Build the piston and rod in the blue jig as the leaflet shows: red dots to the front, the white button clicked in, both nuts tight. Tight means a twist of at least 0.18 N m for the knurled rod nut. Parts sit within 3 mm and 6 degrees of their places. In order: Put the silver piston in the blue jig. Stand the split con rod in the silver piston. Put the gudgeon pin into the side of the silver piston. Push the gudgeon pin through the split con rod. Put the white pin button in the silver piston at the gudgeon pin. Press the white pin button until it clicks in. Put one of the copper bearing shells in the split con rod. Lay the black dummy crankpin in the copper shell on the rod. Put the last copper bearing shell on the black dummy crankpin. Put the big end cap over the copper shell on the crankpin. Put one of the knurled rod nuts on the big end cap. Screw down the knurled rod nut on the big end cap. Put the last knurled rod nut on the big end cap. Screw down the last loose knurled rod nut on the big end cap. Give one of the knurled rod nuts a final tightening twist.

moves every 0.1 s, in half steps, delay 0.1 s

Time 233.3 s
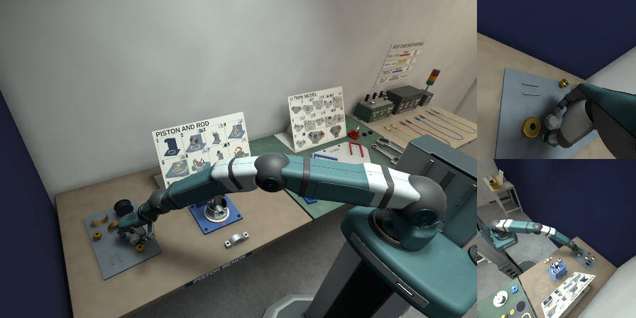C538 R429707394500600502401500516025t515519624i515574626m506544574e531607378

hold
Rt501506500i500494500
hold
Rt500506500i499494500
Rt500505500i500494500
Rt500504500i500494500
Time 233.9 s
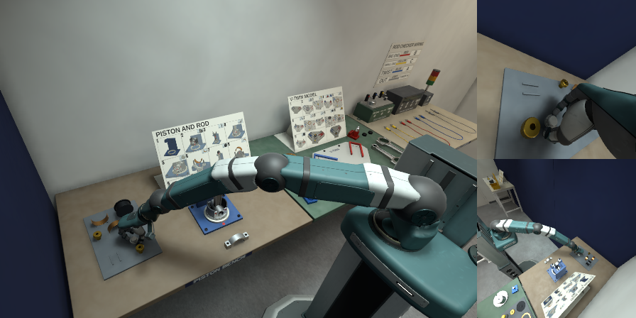C538 R429707394500600502401500516016t515525625i515568626m506544574e531607378

Rt500505500i501493500
Rt500502499i500496499
Rt500506499i500493498m500500499
Rt501510497i501490496m500500497
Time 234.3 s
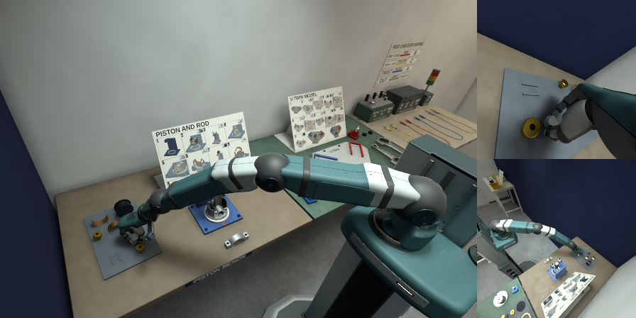C538 R429707394500600502401500516012t515527625i515564626m506544574e531607378

Rt501512497i502490497
Rt501513497i502489497m500500497
Rt501509498i501493498m500500497
Rt500507498m500500497
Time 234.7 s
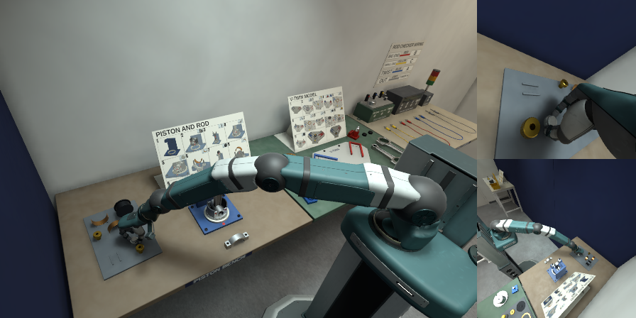C538 R429707394500600502401500516011t515528624i516563625m506544570e531607378

Rm500500497
hold
hold
R500486500
R502472502
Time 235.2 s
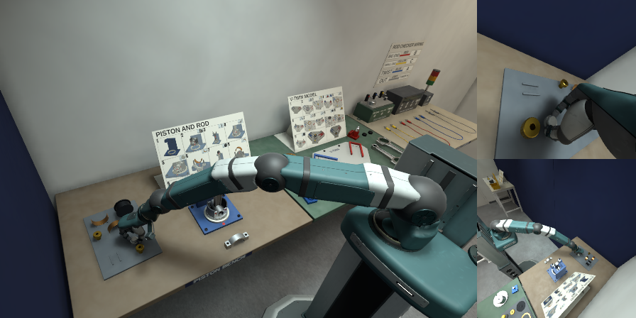C538 R429707394500600502401500516011t515528624i515563625m506544567e531606378

R511462513500502500500
R524462526500506500500t502508499i501493499m500500499
R542472548500508500500t501504499i501496499
R557486563500512500500t499498502i499502502m500500508
